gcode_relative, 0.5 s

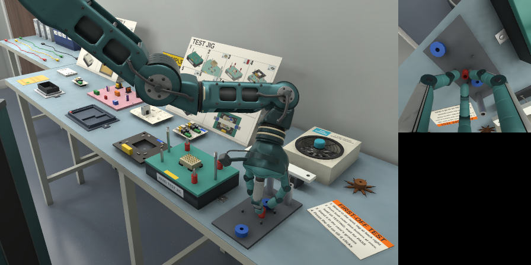R 544 0 48, 0 -1 -100, 40 92 -1, 23, tips 0 -20 153, 17 10 153, -17 10 152. Base. Camera 427 -644 567, -4 88 -46, 100 4 -1

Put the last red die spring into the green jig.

G91 G1 X0.9 Y0.1 Z-13.0 A0.0 B0.0 C0.0 S23.4
